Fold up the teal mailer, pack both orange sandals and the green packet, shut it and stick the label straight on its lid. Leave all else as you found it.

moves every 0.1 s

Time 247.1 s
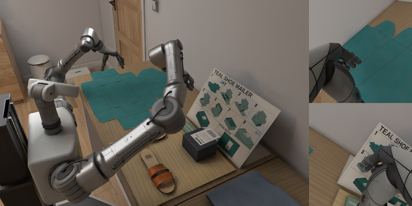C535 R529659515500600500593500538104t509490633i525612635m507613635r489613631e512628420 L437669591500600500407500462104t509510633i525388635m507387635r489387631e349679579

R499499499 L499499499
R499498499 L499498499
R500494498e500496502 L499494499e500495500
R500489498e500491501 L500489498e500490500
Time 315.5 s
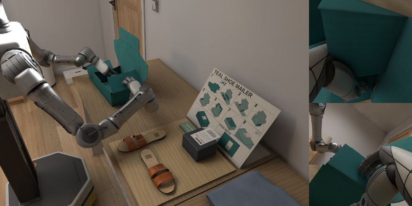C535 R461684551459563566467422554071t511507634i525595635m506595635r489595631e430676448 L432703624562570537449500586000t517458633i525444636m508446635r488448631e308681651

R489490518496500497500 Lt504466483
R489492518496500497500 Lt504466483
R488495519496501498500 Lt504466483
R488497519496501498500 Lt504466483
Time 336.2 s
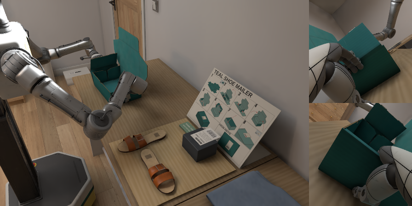C535 R457705560488597521450475583005t517539633i525560634m507561634r489561631e441664451 L407698639539567437465574557072t511493634i525405636m507405635r489405631e303678654

Rt502519493 L508490486498500499500
Rt502519493 L506484489497500498500
Rt502519493 L506480490496500497500
Rt502518493 L507479489497500498500m500499501e502498502
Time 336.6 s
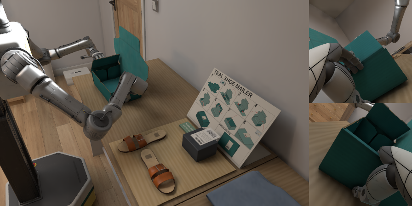C535 R457705559487597523450474583005t517540633i525560635m507562634r489562631e441664451 L410691633541563433467578553071t511493634i525406636m506406635r489405631e304679653

Rt502518493 L509479486
Rt502518494 L510481483
Rt502518494 L511485482502500501500m500499500
Rt502518493 L511488482503499502500
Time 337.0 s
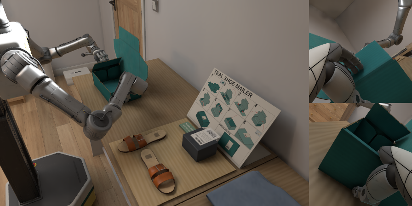C535 R457705559487597522450474583005t517539633i525560635m507562634r489562631e441664451 L414683627540564434467577555071t511493634i525405636m506406636r489405631e305678655

Rt502519493 L511490482504499502500
Rt502518493 L511493481504500502500
Rt502518493 L512495481504500502500m500499499
Rt502518493 L512497481504500503500
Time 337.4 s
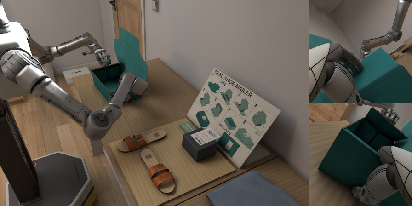C535 R457705559487597522450475583005t517539633i525560635m507562634r489562631e441664451 L419681619538569438464572559072t511493634i525405636m506405635r489405631e308676656

Rt502518493 L510499484506500504500t500498500i500501500m500501500r500501500
Rt502518493 L506503490510500506500t500492500i500504500m500502500r500506500e508484513
Rt502518493 L503505494512500507500t500491500m500503500
Rt502518493 L502505496512500507500t500492500m500503500
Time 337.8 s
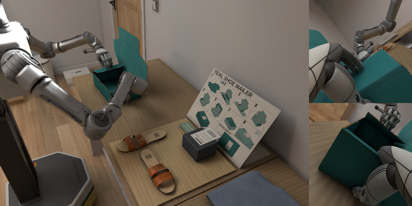C535 R457705559488597522450475583005t517539633i525560634m507561634r489562631e441664451 L421682616532579448459561567068t512491634i525408635m506406635r489409631e312670661

Rt502519493 L502505496510500506500t500493500i500503500m500503500r500503500
Rt502519493 L503504495510500506500t500493500i500503500m500504500
Rt502519493 L503506495511500507500t500493500i500503500r500502500
Rt502519493 L503510494514500509500t500493500
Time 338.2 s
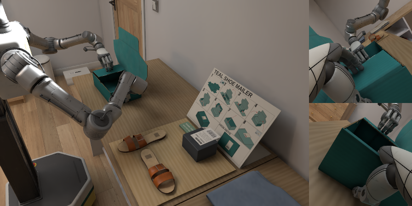C535 R457705560488597521450475583005t517539633i525560634m507561634r489561631e441664451 L422685615524589461453545576063t512489634i525411635m506409635r489412632e316664665

Rt502519493 L503513495515500510500t500493500
Rt502519493 L502515495514500509500t500494500
Rt502519493 L501515497512500507500t500495500
Rt502519493 L500514499510500506500t500492500i500503500m500503500r500501500
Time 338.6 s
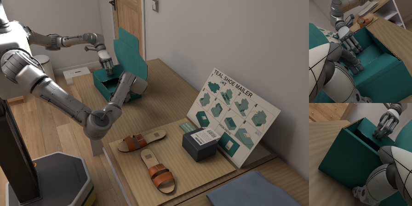C535 R457705560488597521450475583005t517539633i525560634m507561634r489561631e441664451 L422691615511598482449520583059t513486634i525412635m506410635r489413632e322659667

Rt502519493 L500514499508500505500t500493500i500504500r500504500
Rt502519493 L500513500507500504500t500494500i500505500m500504500
Rt502519493 L499512501506500503500t500494499i500504500m500503500r500505500
Rt502519493 L499511501504500503500t500493499i500504500m500504500r500504500
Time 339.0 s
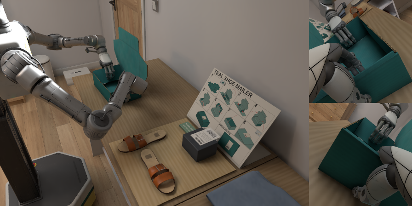C535 R457705560488597521450476583005t517539633i525560634m507561634r489561631e441664451 L421696616505600492448509585049t514480634i525416635m506415635r489417632e325659667

Rt502519493 L499510502502500501500t499494499i500505500m500504500r500504500
Rt502519493 L498508503499500499500t499494499i500505499m500504500r500503500
Rt502519493 L498508503497500498500t499493499i500506499m500504500r500503500
Rt502519493 L498507503496500498500t499492499i500506499m500504500r500503500
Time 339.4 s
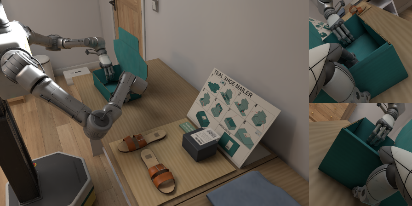C535 R457705560488597521450476583005t517539633i525560634m507561634r489561631e441664451 L420700617506599490448512585038t514475633i525422635m506420635r489422632e323660667

Rt502519493 L498505503496500497500t499492499i500506500m500504500r500503500
Rt502519493 L498504504495500497500t498491499i500506500m500504500r500503500
Rt502519493 L497505504494500497500t498490498i499508499m500504499r500504500
Rt502519493 L497505504493500496500t498490498i499510498m500505499r500504499
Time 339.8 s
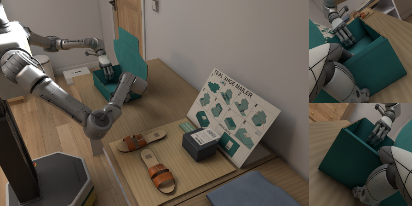C535 R457705560488597521450476583005t517539633i525560634m507561634r489561631e441664451 L420701618511598482449521583030t515469633i525424635m506423635r489424632e319662666

Rt502519493 L497506504494500496500t497490498i499511498m500506499r500505499
Rt502519493 L497508504t497491498i499512498m500506499r500506498
Rt502519493 L498510503t496490498i499512497m500507498
Rt502519493 L499511502t496490497i499512497m500506498r500505499
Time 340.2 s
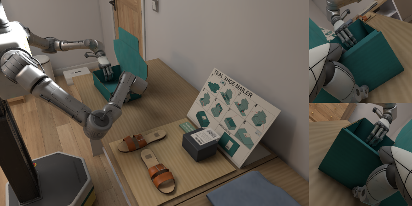C535 R457705560488597521450476583005t517539633i525560634m507561634r489561631e441664451 L419703619514596478450526582020t516464632i524429634m506428634r489428630e316664665

Rt502519493 L499512501t495490497i499511497m500505499
Rt502519493 L500512500t495490497m500504500
Rt502519493 L500512499t494490497i499510498m500504500r500503500
Rt502519493 L500513499t500485496i499508498r500501500
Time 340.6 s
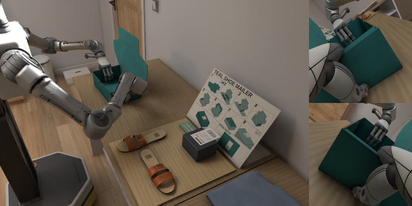C535 R457705560488597521450476583005t517539633i525560634m507561634r489561631e441664452 L419705620514597478449526582012t517461631i524434634m506433634r489432630e316664665

Rt502519493 L500512499t501484495i499508498m500503499r500501500
Rt502519493 L500508499t501483494i499509497m500503499r500501500
Rt502519493 L500504499t501482494
Rt502519493 L500502499t501482493i499510497m500503499r500502500
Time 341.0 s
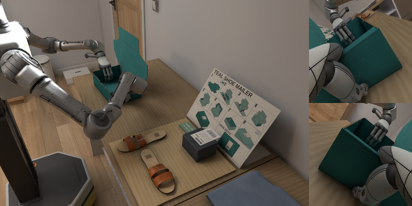C535 R457705560488597521450475583005t517539633i525560634m507561634r489561631e441664451 L419705620513597479449525583009t517460631i524435633m507434633r489432630e316664665

Rt502519493 L500501498t501479493i499511497m500505499
Rt502519493 Lt502478491i499513496m500506498r500502500
Rt502519493 Lt502477490r500502500
Rt502519493 Lt502476489i499513495r500502499
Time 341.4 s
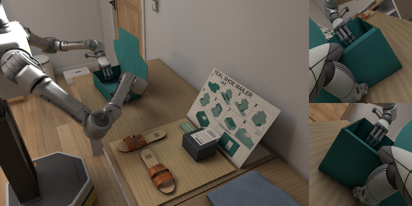C535 R457705560488597521450475583005t517539633i525560634m507561634r489561631e441664451 L419704620513597479449524583007t517459632i524437634m507435633r489434631e316664665

Rt502519493 Lt502475489m499505498r500503499
Rt502519493 Lt502474488i498513495
Rt502519493 Lt503473487i498514494r500502500
Rt502519493 L500503498500500500500t502478491i499511496m500504499r500501500
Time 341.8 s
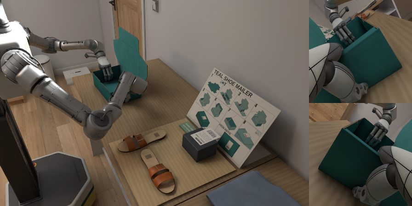C535 R457705560488597521450475583005t517539633i525560634m507561634r489561631e441664451 L418704620513597479449524583006t517459631i524437634m506436633r489435630e316664665

Rt502519493 L500507499502500502500t501483493i499508497m500502499
Rt502519493 L499511500502500502500t500487496i499505498m500501500
Rt502519493 L499515500502500502500t500491497i499503499m500499500
Rt502519493 L499519500t500494498i500503499
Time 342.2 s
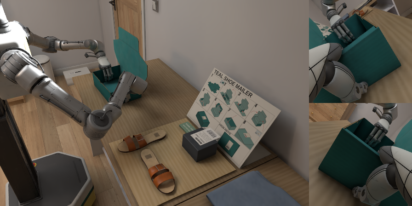C535 R457705560488597521450476583005t517539633i525560634m507561634r489561631e441664452 L418705621511598484448520583005t518457631i524436634m506435634r489435630e317663666

Rt502519493 L499522499t499495499i500503500r500500501
Rt502519493 L499523499t499497499i500502499
Rt502519493 Lt499497499m500500501
Rt502519493 Lt499497499i500502499r500502499
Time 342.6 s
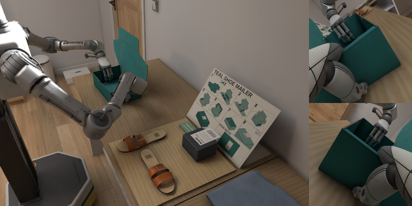C535 R457705559488597521450476583005t517539633i525560634m507561634r489561631e441664452 L418706621511598483448520583006t517458631i524436634m506435634r489435631e317663665

Rt502519493 Lt499496500i500503500m500501500
Rt502519493 Lt499496500
R498510498t501510497i499496498r500498499 L499517499499500501500t500498500i500501500r500501500
R499507497t500499500i500499500m500499500r500499500 L500509498496500499500t500500499i500500499m500499500r500499500
R500502496i500501500m500501500r500501500 L501503497495500498500i500499499
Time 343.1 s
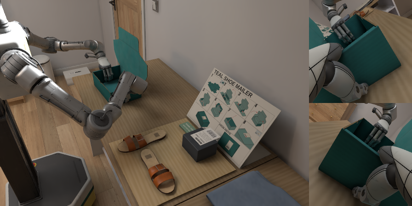C535 R456705559488597521450476583006t517538633i525560634m507561634r489562631e441664452 L418705620512597481449523583008t517460632i525437634m506435634r489435631e317664665

R500498496 L500498498t500499499i500498500m500498501r500498500
R500492496t500499500i500501500m500502500r500501500 L500492498498500499500t500499499i500498500m500498500r500498500
R499486497i500501500m500502500r500502500 L499486498i500498500m500498500r500498500
R498476498500499499500t499496500i500505500m500505500r500506500 L498476498501500500500t499503499i500494500m500494500r500494500
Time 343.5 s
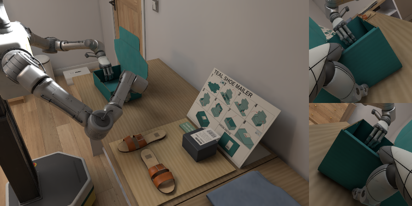C535 R457702559487597521450475583011t516536633i525562635m507563634r489563632e442663450 L419703620513597478449525582012t517462632i525434634m506433634r489433631e316663666

R498465499496499497500t498491500i500512500m500509501r500511500 L499465499504500502500t498511501i500489501m500491501r500490500
R498456499493499496500t498487500i500515500m500512501r500511500 L499456500506500504500t498512502i500490502
R499451498492498495500t498487500i500514500m500513501r500512500 L499450500508500506500i500495501
R501456489493494495500t498489500i500511500m500513500r500512500 L493451505507499505500t499505501m500498500
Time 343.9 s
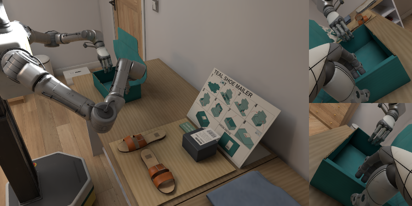C535 R456685558492599513447485583036t514524634i525577635m507576635r489576632e448652451 L419685620508599487448515584033t515473633i525423635m506424635r489423631e321652671

R503468476495488496500t498489500i500510500m500512500r500512500 L482457514505496503500
R503481467497484497500t498489500i500511500m500512500r500512500 L472466522503494502500
R503491463498482498500t498489500i500511500m500511500r500511500 L467472528501493501500
R504497462499481499500t498489500i500511500m500511500r500511500 L466478530500493501500
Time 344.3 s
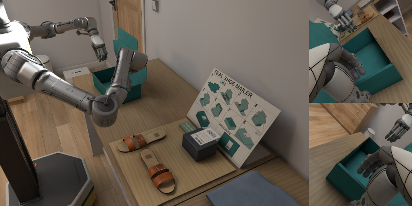C535 R458675548496600507432492573061t512512634i525589635m507590635r489590632e451643447 L410670627506600493442509581035t514475634i525424635m506423635r489423631e310639677

R505500462499481500500t498489500i500511500m500511500r500511500 L469481529500494501500
R506500462499482500500t498489500i500511500m500511500r500511500 L475485523500495501500
R506500462499481499500t498489500i500511500m500511500r500511500 L482490516499496500500
R505499462499481499500t498490499i500508501m500511500r500511499 L489495509
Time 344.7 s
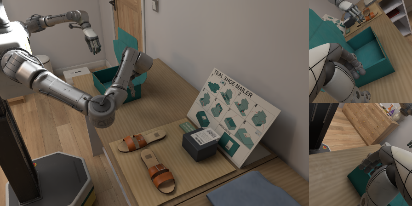C535 R461674530496600505413494549093t510496634i525605635m507605635r489605632e449639441 L398662639506600493435509575035t514475634i525424635m506423635r489423631e295629677

R504499461499481500500 L495498504
R504500461499481499500i500503499e499484488
R505500461499481499500e500473486
R505499462499482499500e500468486
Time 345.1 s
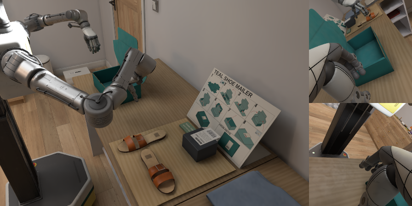C535 R463674513497600503403496523104t509490633i525608636m507613635r489613631e448632435 L397662640506600493434509575035t514475634i525424635m506423635r489423631e294628677

R504499462499482499500e499469487
R504499461499481499500e498470488
R505498462499481499500e497472489
R505498462499482499500e496473490
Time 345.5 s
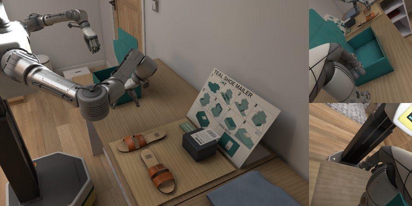C535 R465673497498600502400498495104t509490633i525607636m507613635r489613631e447618428 L397662640506600493434509575035t514475634i525424635m506423635r489423631e294628677

R504499462499482499500e495473490
R504499462499482499500e494472491
R504498463499482499500e493476491
R503497468499484499500
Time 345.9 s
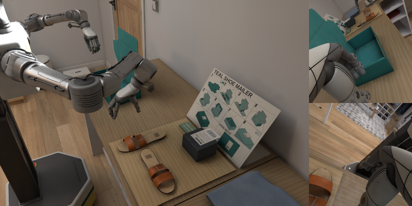C535 R467673481499600501405499469104t509490633i525607636m507613635r489613631e444606423 L397662640506600493434509575035t514475634i525424635m506423635r489423631e294629677

R502499475499488499500
R501500485499493499500
R500500494
R500499499500499500500
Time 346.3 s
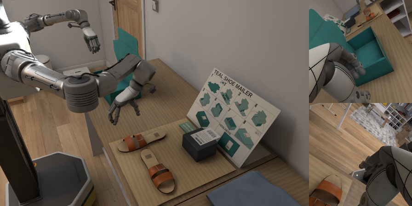C535 R468672474500600500409500458104t509490633i525607636m507613635r489613631e441604420 L397662640506600493434509575035t514475634i525424635m506423635r489423631e294629677

hold
hold
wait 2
R499500499 L497499500
hold
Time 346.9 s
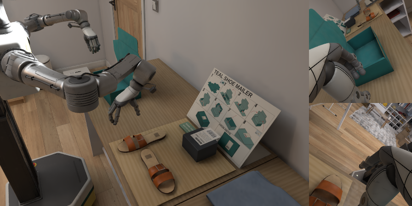C535 R468672474500600500409500457104t509490633i525607636m507613635r489613631e441605420 L396662640506600493434509575035t514475634i525424635m506423635r489423631e294628677

hold
hold
B502496500
B506485500
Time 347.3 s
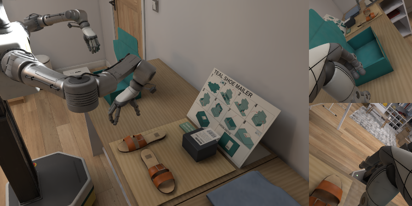C535 R468672474500600500409500458104t509490633i525607636m507613635r489613631e442605419 L396662640506600493434509575035t514475634i525424635m506423635r489423631e294628677

B510474501
B511470501
B509477500
hold
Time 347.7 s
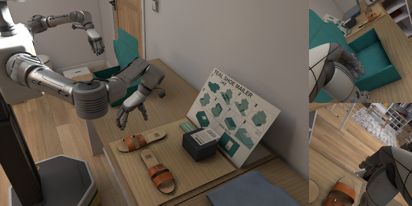C535 R478674465499600501409500457104t509490633i525607636m507613635r489613631e450605412 L406662631505600493434509575035t514475634i525424635m506423635r489423631e303628669

hold
R493494506499500499500
L497500502500499500500
hold
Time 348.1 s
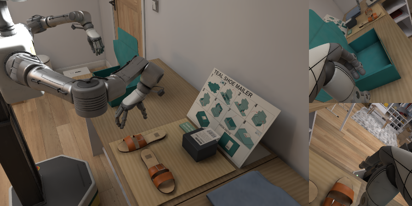C535 R477672467500600500410500457104t509490633i525607636m507613635r489613631e451605412 L404662633506600493434509574035t514475634i525424635m506423635r489423631e302628669

hold
L500499498
hold
hold
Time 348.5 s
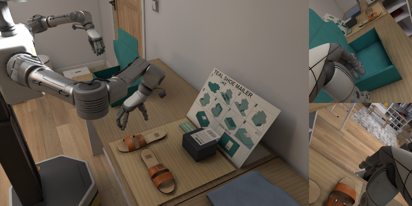C535 R478673466500600500409500458104t509490633i525607636m507613635r489613631e451605412 L405662632506600493434509574035t514475634i525424635m506423635r489423631e303628669

hold
R499510500
R499521500
R499526500
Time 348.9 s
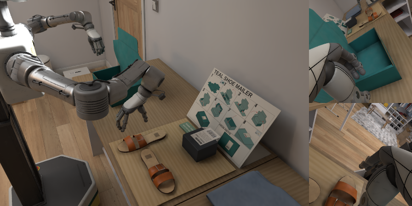C535 R477676466500600500409500458104t509490633i525607636m507613635r489613631e451607412 L405662632506600493434509574035t514475634i525424635m506423635r489423631e303628669

R499524501
R499518500
R498511500
R498505500
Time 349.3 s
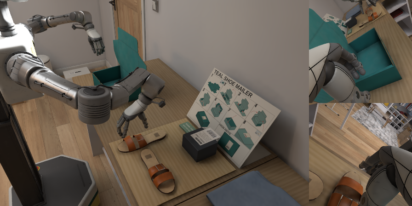C535 R477685466500600500409500458104t509490633i525607636m507613635r489613631e452611413 L405662632506600493434509574035t514475634i525424635m506423635r489423631e303628669

hold
hold
R500508500
R501519501500501500500
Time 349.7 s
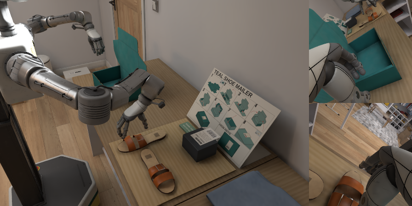C535 R477686466500600500409500457104t509490633i525607636m507613635r489613631e452612413 L405662632506600493434509574035t514475634i525424635m506423635r489423631e303628669

R501526501
R500527500500501500500
R499523499
R498519500
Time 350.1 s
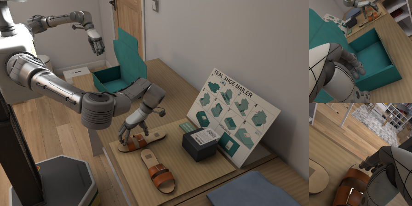C535 R478698467499600500409499459104t509490633i525607636m507613635r489613631e453619415 L405662632506600493434509574035t514475634i525424635m506423635r489423631e303628669

R499510500500500499500
hold
hold
Rt501505501i500503499m500498500r500497500
Rt501508501i500500499m500495500r500494500
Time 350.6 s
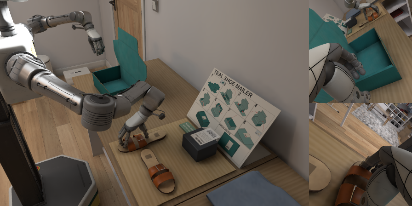C535 R478701467500600500409500459102t509491633i525607636m507612635r489612631e453620415 L405662632506600493434509574035t514475634i525424635m506423635r489423631e303628669

Ri500500499m500494500r500494500
Rt501505500i500501499m500494500r500494500
Rt501504500i500508498m500494500r500494500
Rt501504500m500495500r500494500
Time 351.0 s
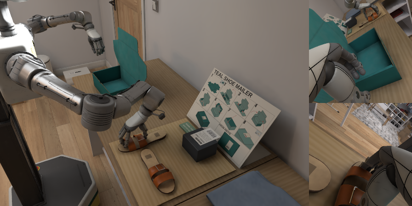C535 R478701467500600500409500459089t510500634i524605637m507605635r489604631e453620415 L405662632506600493434509574035t514475634i525424635m506423635r489423631e303628669

Rt501504500m500495500r500494500
Rt501505500m500495500r500494500
Rt500499500m500495500r500499501
Rt500499500m500495500
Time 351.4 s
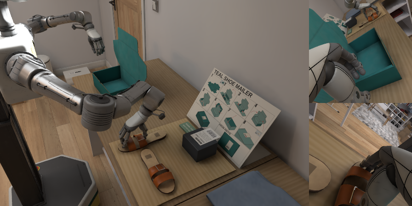C535 R478701467500600500409500459086t511503634i525611635m507598635r489600631e453620415 L405662632506600493434509574035t514475634i525424635m506423635r489423631e303628669

Rm500495500
Rm500495500
Rm500495500r500501500
Rt500509501i500497501m500499500r500500499
Rt501518501i500492502m500498500r500499500
